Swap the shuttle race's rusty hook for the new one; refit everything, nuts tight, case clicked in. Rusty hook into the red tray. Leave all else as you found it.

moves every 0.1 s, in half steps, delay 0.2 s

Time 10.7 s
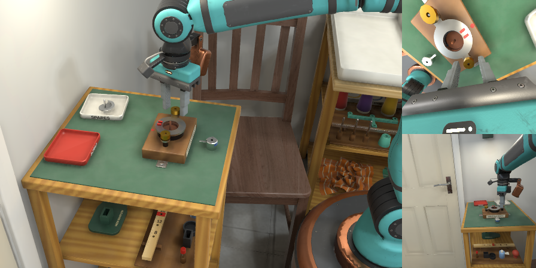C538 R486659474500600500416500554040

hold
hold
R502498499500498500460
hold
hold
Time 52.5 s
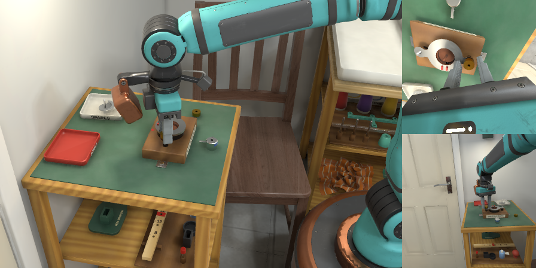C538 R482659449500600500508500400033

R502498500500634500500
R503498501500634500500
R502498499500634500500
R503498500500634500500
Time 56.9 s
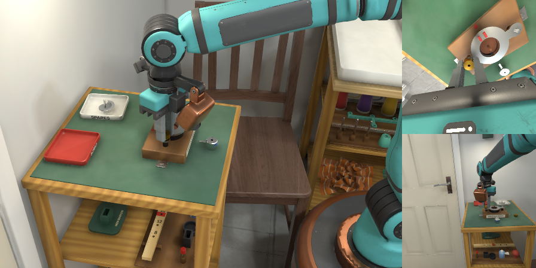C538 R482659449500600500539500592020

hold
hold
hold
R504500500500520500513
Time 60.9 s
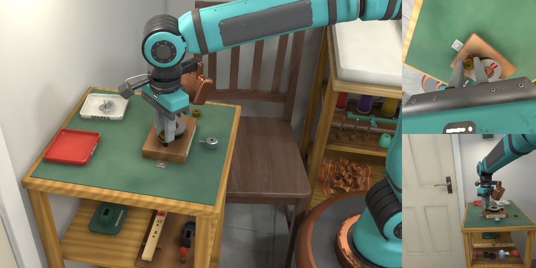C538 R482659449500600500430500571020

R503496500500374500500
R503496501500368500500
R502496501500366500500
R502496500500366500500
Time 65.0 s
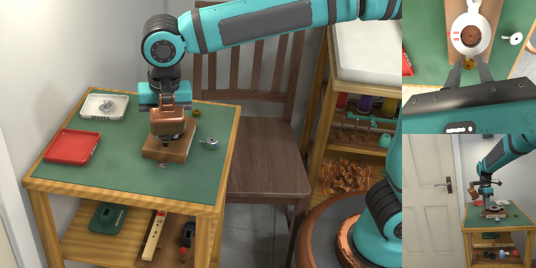C538 R482659449501600500600499493033

R502498499500634500500
R502498499500634500500
R501498501500634500500
R502496501499632502500
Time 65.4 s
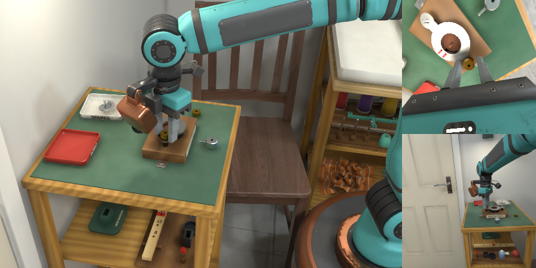C538 R482659449500600500563500423033

R502496501499634502500
R502496500500634500500
R502498500502634500500
R502498500502632500500
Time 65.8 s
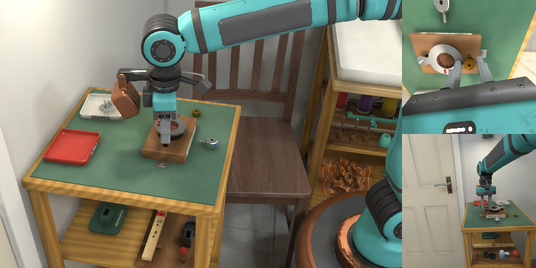C538 R482659449500600500487500401033

R502498499500634500500
R503498500500634500500
R501498501500634500500
R502498501500634500500
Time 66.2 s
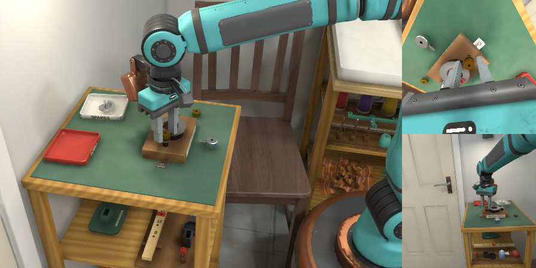C538 R482659449500600500419500442033

R502498501500634500500
R502498500500634500500
R502498500500632500500
R500498500500626500500
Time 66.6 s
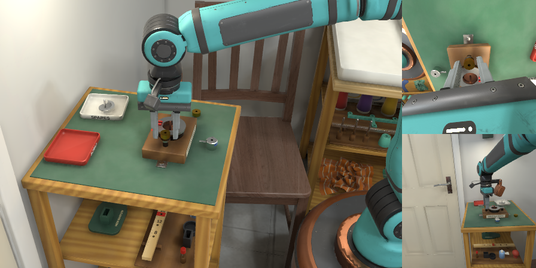C538 R482659449500600500402500520033

R500498500500588500500
hold
R503496500500512500500
R503496500
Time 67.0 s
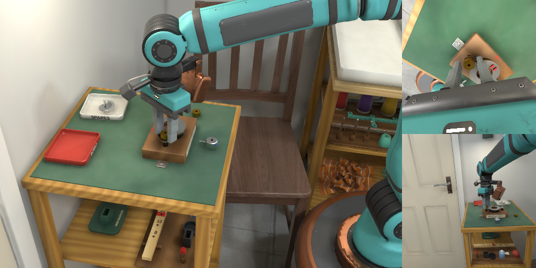C538 R482659449500600500436500577033

hold
R502498501500496500467
R502498501500480500500
R502498501500456500500
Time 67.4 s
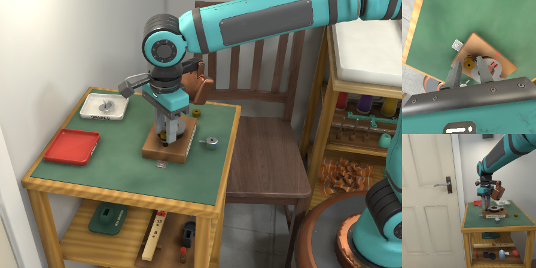C538 R482659449500600500437500578033

R503498500500420500500
R503498500500392500500
R503498500500374500500
R503498501500368500500
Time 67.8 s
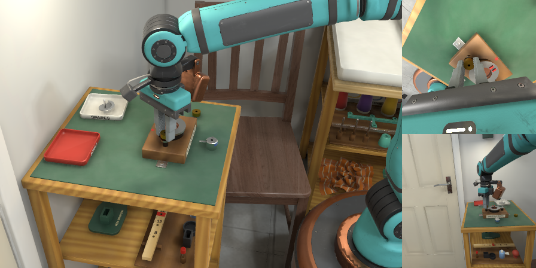C538 R482659449500600500416500555020

R502498499500366500500
R502498500500366500500
R502498500500366500500
R502498501500366500500
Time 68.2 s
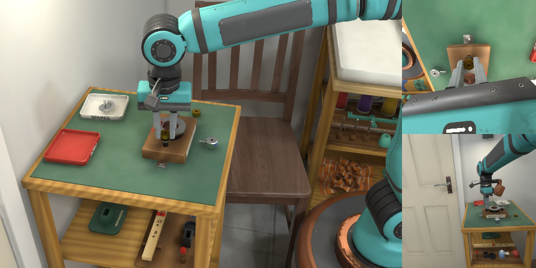C538 R482659449500600500403500478020

R503498499500366500500
R503498500500366500500
R503498500500366500500
R503498501500366500500
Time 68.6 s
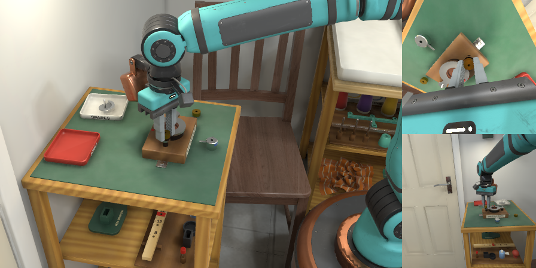C538 R482659449500600500459500409020

R502498502500366500500
R502498500500366500500
R502498500500366500500
R502498501500366500500
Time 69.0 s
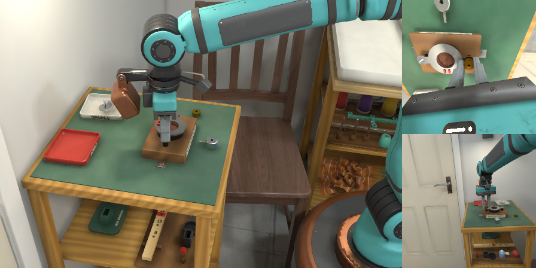C538 R482659449500600500529500404020

R502498501500366500500
R503498500500366500500
R503498501500366500500
R503498501500366500500
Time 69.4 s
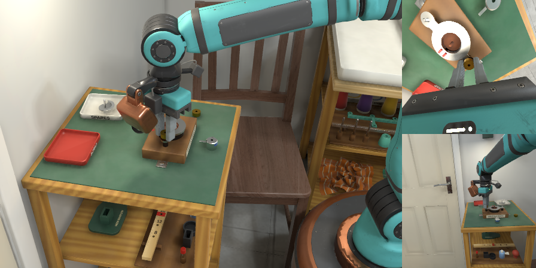C538 R482659449500600500590500456020

R502498502500366500500
R502498500500368500500
R502498501500368500500
R502498501500366500500
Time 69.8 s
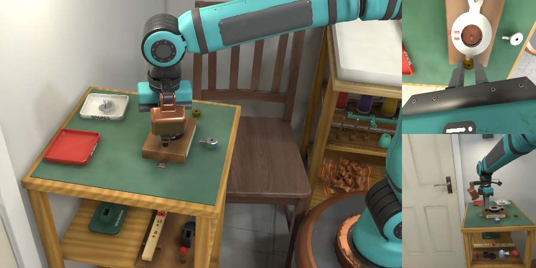C538 R482659449500600500594500535020

R502498501500366500500
R503498500500374500500
R503498501500412500500
R503498501500454500500
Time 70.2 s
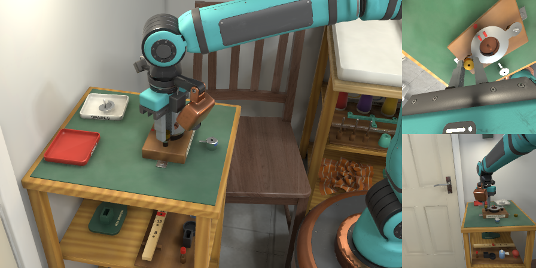C538 R482659449500600500539500592020

hold
hold
hold
R502498500500522500513
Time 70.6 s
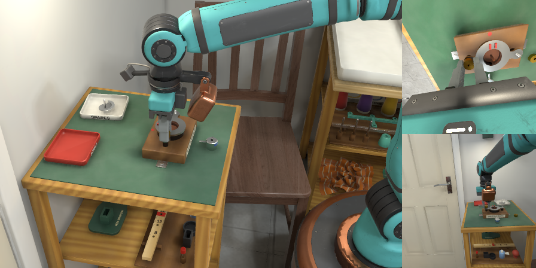C538 R482659449500600500510500599020

R502498500500546500500
R502498500500582500500
R502498500500608500500
R503498501500626500500
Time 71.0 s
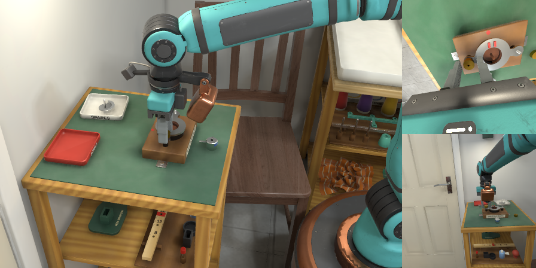C538 R482659449500600500527500596033

R501498502500632500500
R501496502500634500500
R502496501500634500500
R503496499499634502500
